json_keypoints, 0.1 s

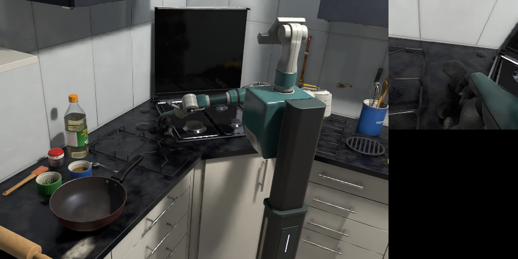R 544 319 924, -10 36 -93, 96 28 1, 34, tips 15 13 110, 15 81 111, 6 44 74, -10 40 66, -21 39 60. Base. Camera -1022 697 1751, 85 -29 -45, -30 -95 6
{"arm": {"points": [556.1, 276.3, 1034.9, 517.9, 311.7, 923.4, 570.1, 327.1, 923.7], "thumb": [15.3, 12.9, 110.2], "index": [15.0, 81.0, 110.9], "middle": [6.4, 43.7, 73.8], "ring": [-10.1, 39.9, 66.0], "little": [-21.0, 39.0, 59.6]}, "base": [0.0, 0.0, 0.000]}

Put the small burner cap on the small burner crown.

{"arm": {"points": [554.7, 280.2, 1030.4, 516.7, 315.7, 918.9, 568.8, 331.0, 919.3], "thumb": [15.4, 13.1, 109.7], "index": [14.9, 81.0, 110.8], "middle": [6.5, 43.7, 73.6], "ring": [-10.2, 40.4, 65.4], "little": [-20.7, 39.0, 59.7]}, "base": [0.0, 0.1, 0.000]}
